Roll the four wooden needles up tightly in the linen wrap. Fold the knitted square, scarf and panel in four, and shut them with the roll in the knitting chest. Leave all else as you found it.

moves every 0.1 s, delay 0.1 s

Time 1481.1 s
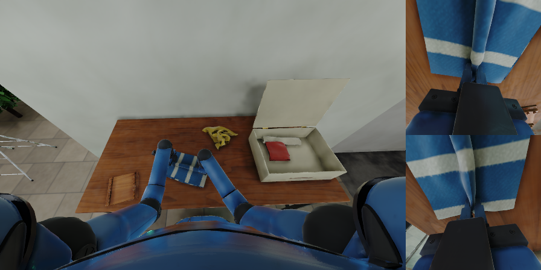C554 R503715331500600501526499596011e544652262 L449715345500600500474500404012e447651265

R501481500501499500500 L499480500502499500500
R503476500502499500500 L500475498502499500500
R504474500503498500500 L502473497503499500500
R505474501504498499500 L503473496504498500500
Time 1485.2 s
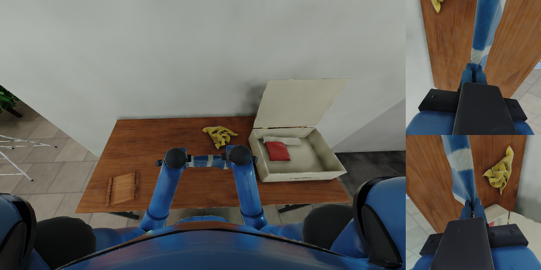C554 R532660330498590543496457590011e555654244 L476660327498590544504544410012e449654243

B497487500
B496482500
B495477500
B494472499
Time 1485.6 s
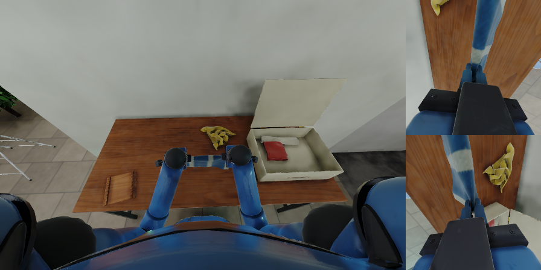C554 R533660330498590543496457590011e556654244 L476660327498590544504544410012e451654243

B492468499
B491465500
B491461500
B491458500
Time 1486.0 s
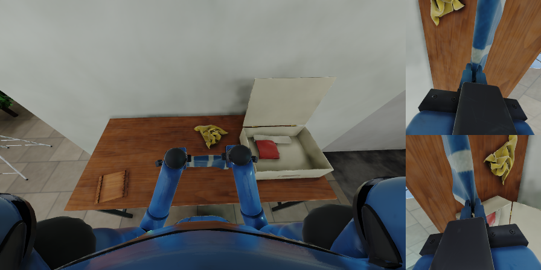C554 R533660330498590543496457590011e557654243 L476660327498590544504544410012e451654243

B490455500
R502500500 B489452499
B488449499
B488449500
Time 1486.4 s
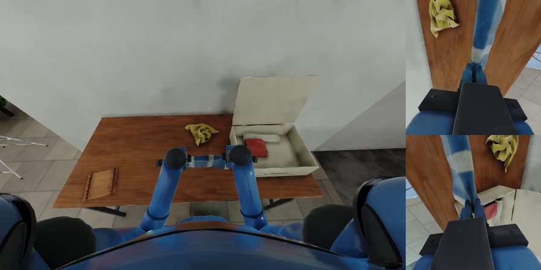C554 R533660330498590543496457590011e558654243 L476660327498590544504544410012e452654243

B488448500
B487447499
B487446499
B488447499
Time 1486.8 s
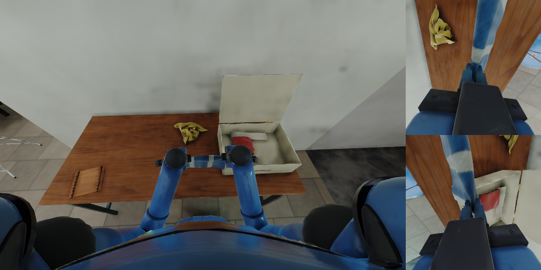C554 R533660330498590543496457590011e557654243 L476660327498590544504544410012e452654243

B488449500
B488450500
B489452499
B490454499
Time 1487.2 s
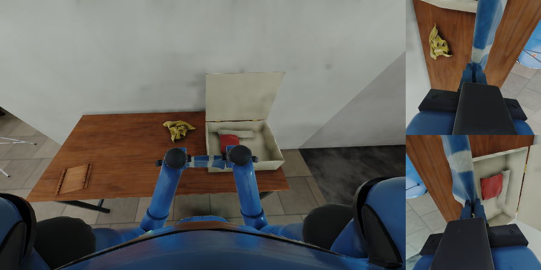C554 R532660330498590543496457590011e554654244 L476660327498590544504544410012e448654243

B490457500
B491461500
B492465499
B492468500
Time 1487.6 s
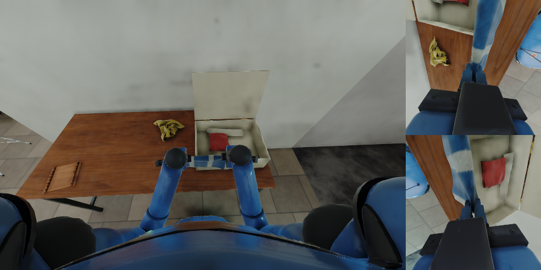C554 R532660330498590543496457590011e555654243 L475660327498590544504544410012e450654243

B493472500
B495477500
B496482500
B497487500
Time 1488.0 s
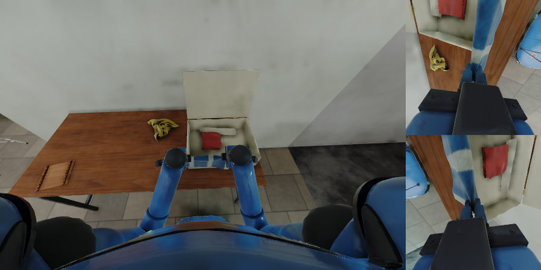C554 R532660330498590543496457590011e554654244 L475660328498590544504544410012e448654244

B498492500
hold
hold
hold
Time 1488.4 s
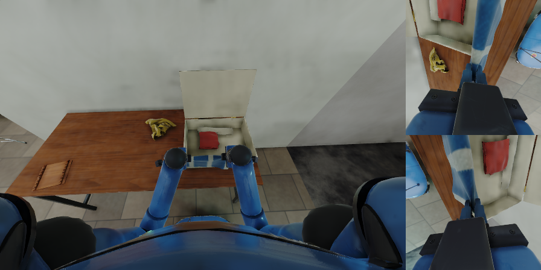C554 R532660330498590543496457590011e554654244 L475660327498590544504544410012e448654243

hold
hold
hold
R501500500500500500500
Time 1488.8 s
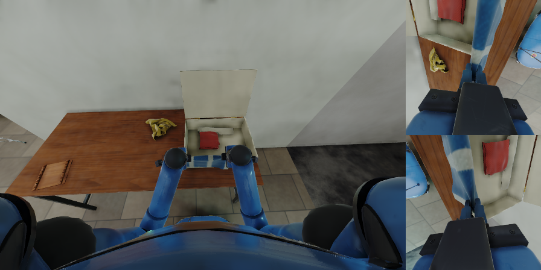C554 R533660330498590543496457590011e554654244 L476660327498590544504544410012e449654243

hold
hold
R504501499 L504501499
R509503498 L509503498
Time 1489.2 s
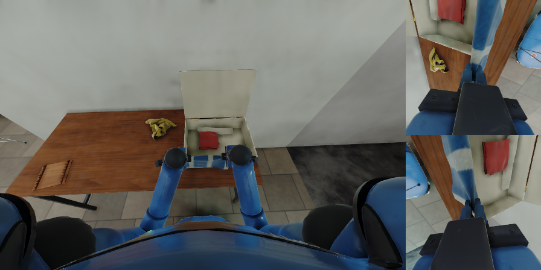C554 R533660330498590543497457590011e554654243 L476660327498590544504544410012e449654243

R515505497 L515505497
R520506496 L519506496499500500500
R523508495500499500500 L522507495
R524509495 L524508494499499500500
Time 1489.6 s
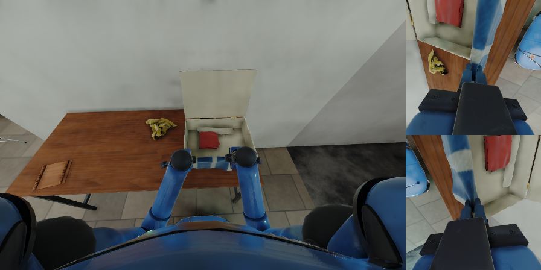C554 R540663329498590543497457590011e555654238 L483663326498590543504543410012e450654244

R524510495500499499500 L524510495499499500500
R523511496499500499500 L523512495498500500500
R522515496497500499500 L521515496496500499500
R519518497495499499500 L519517496494500499500
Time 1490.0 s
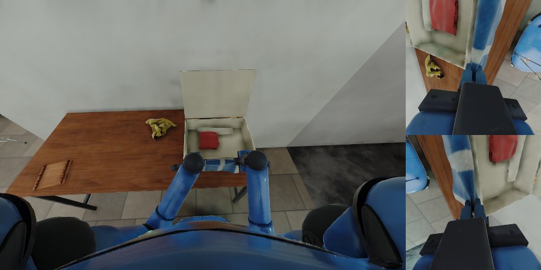C554 R550668327498591541496459591011e554654233 L493668324497591541504541409012e452654246

R516519497494499499500 L516519497493500499500
R513518498493500499500 L513518498493500500500
R510515498494500499500 L509514498495500500500
R507510499496500499500 L506510498496500500500
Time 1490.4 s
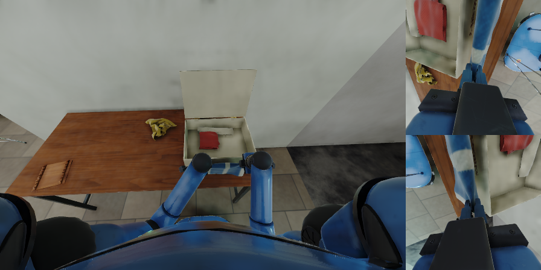C554 R557676326498595532495468595011e554654234 L500675323498595532505532405012e455653249

R503504499 L503505499
R501501499
R500500499499500500500
hold
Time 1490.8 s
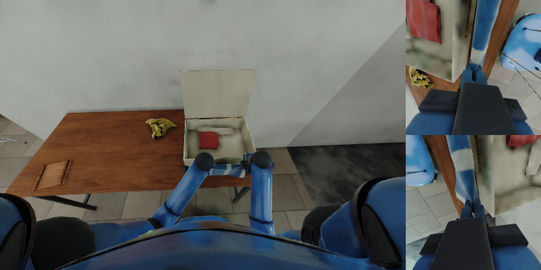C554 R558678325499595530495470595011e553654235 L501678322498596529505529405012e455653249

L500500500
hold
hold
hold
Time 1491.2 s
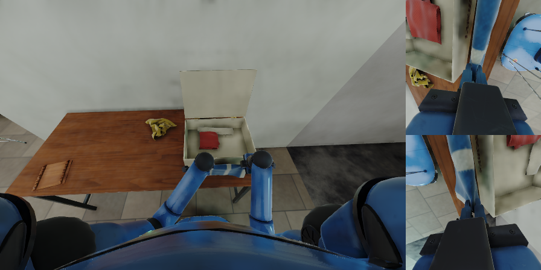C554 R558678325498595530495470595011e553654235 L501678322498596529505529405012e455653249

L499500500
hold
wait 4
R500500503 L499499502
R500500506499500500500 L499500506499500500500
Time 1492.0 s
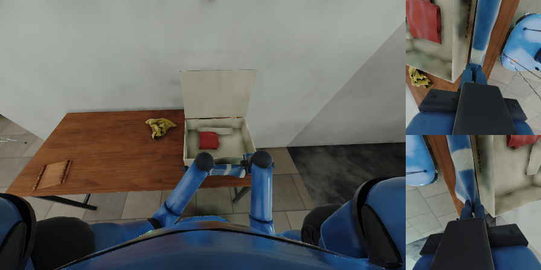C554 R558678326498595530495470595011e554654235 L501678323498596529505529405012e455653250

R500500510498500500500 L499501510
R500501513 L499501513499499500500
R500501515498499499500 L499501515499500500500
R499501516 L499500517498500500500
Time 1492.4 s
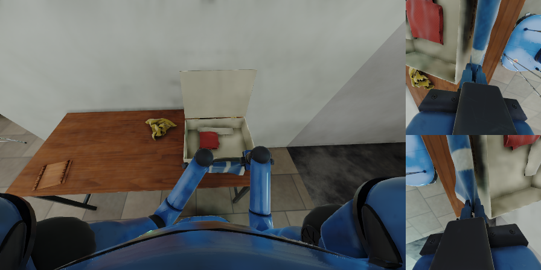C554 R558678331499596528495472596011e554654242 L501678328498596528505528404012e457653253

R499500517498500500500 L499500517
R499500517 L499501517499500500500
R499501517498500500500 L498501517499500500500
R499501516 L499500517499500500500
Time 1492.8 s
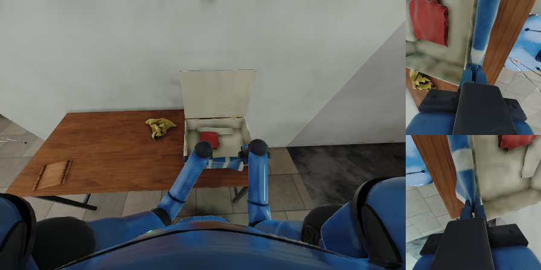C554 R557679339498597526495474597011e554654251 L500679336498597526505526403012e460651259

R499501516498500499500 L499501516498500500500
R500502516498500499500 L499503516498500500500
R500504516497500500500 L499505516498500500500
R500506515496500500500 L499506516497500500500
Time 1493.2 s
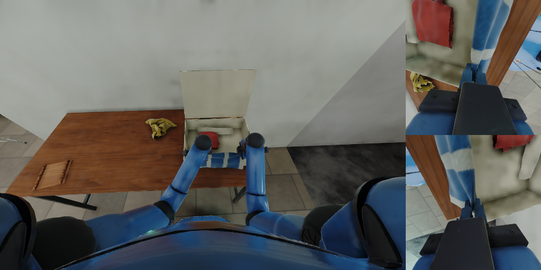C554 R557680346499597523495477597011e555653259 L500680343499597522505522403012e462649265

R500507515496500500500 L499506515496500500500
R499508514496500500500 L499508514496500500500
R499511512495500499500 L499511512496500500500
R500513510495500499500 L499513510496500500500
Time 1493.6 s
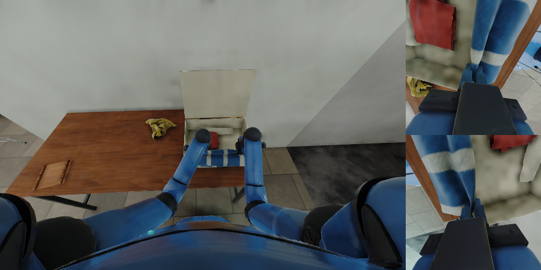C554 R556684352499599516495484599011e555651267 L500684349499599516505516401012e464646272

R500515508495500500500 L499515507495500500500
R500516505494500500500 L499516505495500500500
R501516504494500499500 L499517505495500500500
R500516504495500499500 L500516504495500499500
